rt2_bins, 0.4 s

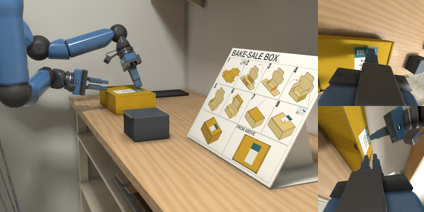R 504 -58 967, 88 -44 -18, 17 -6 98, 13. L 643 -90 960, 13 -40 -91, -37 -87 33, 0. Base. Camera -344 -1370 1196, 64 74 -20, 76 -65 -1

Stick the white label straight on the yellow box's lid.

0 101 82 138 128 128 128 219 109 134 124 128 128 128 255 128 128 128
